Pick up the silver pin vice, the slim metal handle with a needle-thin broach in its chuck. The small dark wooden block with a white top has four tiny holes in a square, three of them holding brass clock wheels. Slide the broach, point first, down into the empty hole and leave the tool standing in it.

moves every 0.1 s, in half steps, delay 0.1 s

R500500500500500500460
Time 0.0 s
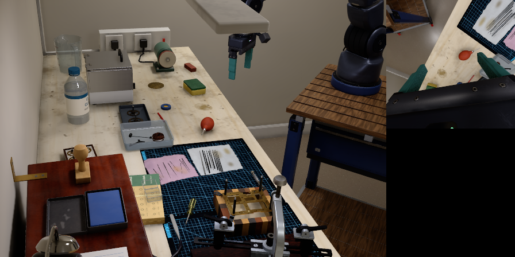C529 R546648609500600500449500414110e631516665

R502502490500500500460
R503508476500502500460
R506516450499506498500
R510524428497512495460
R513532402494522492460
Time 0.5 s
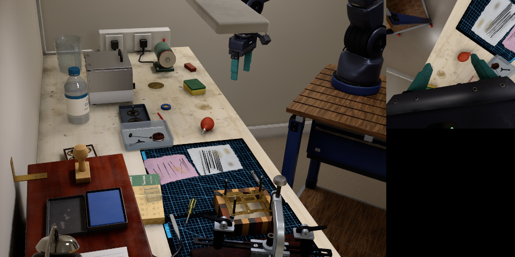C529 R546649604500600500447500415070e629518662

R517538384490530489460
R518544372489538488462
R520548367487540487500
R520552367487542487500
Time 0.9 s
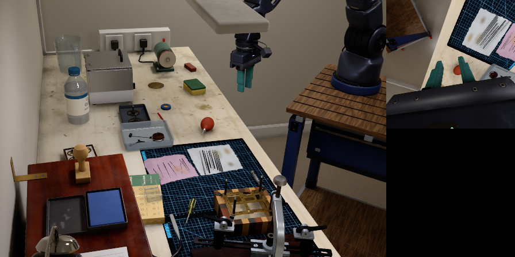C529 R549655588505600495435500424028e624523654

R520554367485542488500
R516558368484542490500
R516562371484542490500
R515566378482544491500
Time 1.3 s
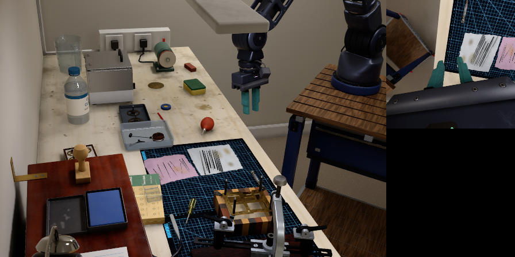C529 R552665562511598484417500445028e616533640

R515570383480544492500
R513580393481542494500
R511590398484536495500
R508594418487526497500
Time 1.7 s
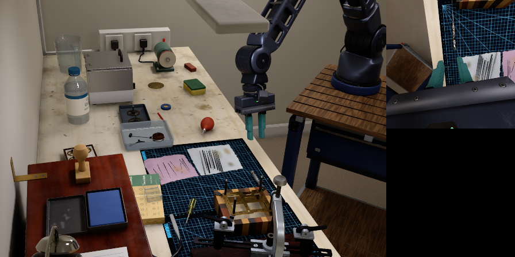C529 R555676545510596473407500464028e613539632

R507588438
R503570462496506500500
R503550479
R501530488
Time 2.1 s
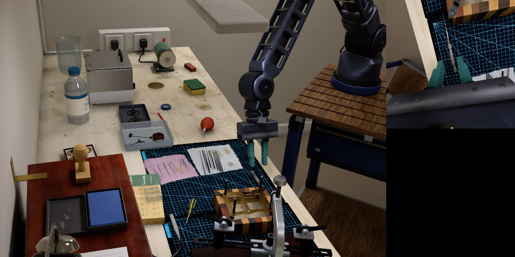C529 R556691533509594467403500475028e607549623

hold
hold
hold
hold
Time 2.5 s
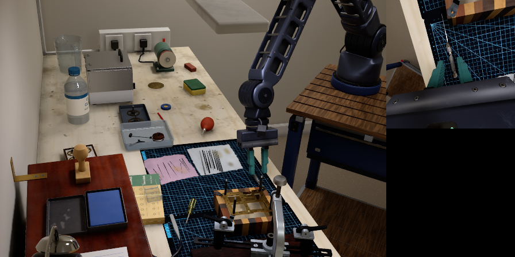C529 R556695531508594467403500476028e606552622

hold
R498506501
R498514501
R498526501
R500530500
R501528502
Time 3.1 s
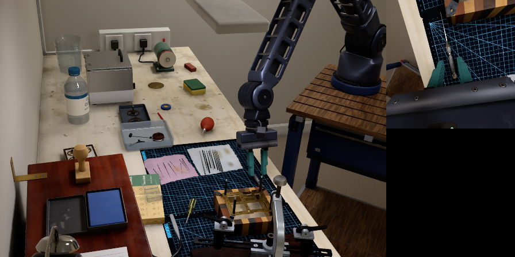C529 R556697531508594467403500476028e605553621

R501520502
R501512502
hold
hold
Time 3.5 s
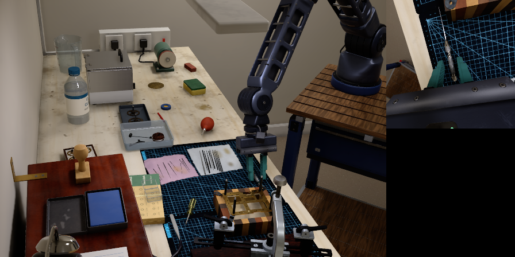C529 R556701531508594467403500476028e603555620

hold
R500498500500500500472
hold
hold
hold
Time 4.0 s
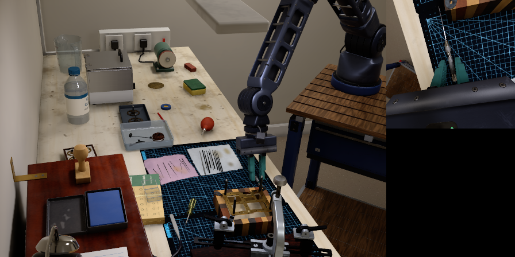C529 R556701532508594467403500476008e603555620

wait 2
R500498500
R498484501
R497466499
R496438500
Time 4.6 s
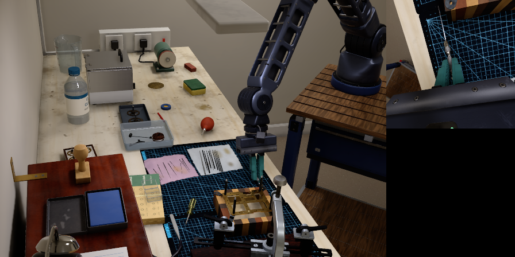C529 R556700532508594467403500476008e603555620

R492416502503500501500
R479396506511500504500
R464388509522498504500
R451398514531492509500
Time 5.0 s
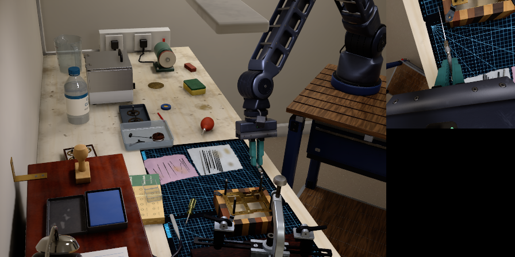C529 R554685532507595469403500476008e609549623

R444416517537484511500
R442434518538476512500
R441448516535470511500
R441458516531466513500
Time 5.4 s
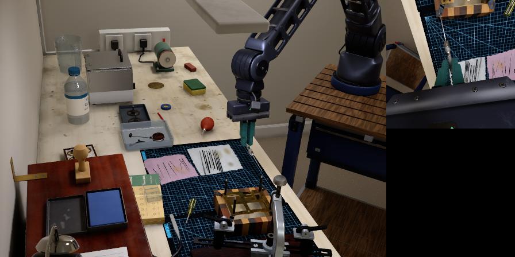C529 R543670535503600492407500464008e617548617

R440464515527464513500
R436466515525462514500
R431468515523462515500
R427470515524462517500
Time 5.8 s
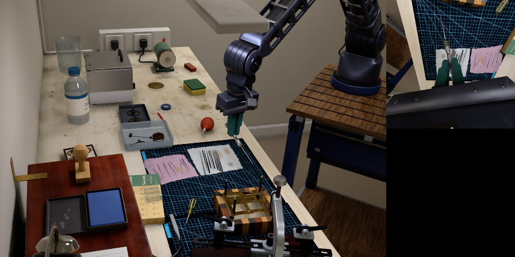C529 R532664538495600507417500444008e616552613

R423472516523462520500
R420472516522462520500
R416476516522462520500
R413476515520462521500
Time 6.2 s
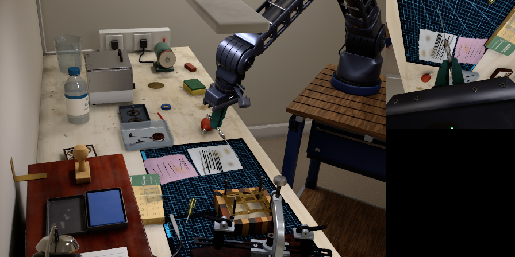C529 R519660540481597517431500427008e614556610

R410476512518462522500
R408478513516462523500
R405482512515462526500
R403482513514462527500
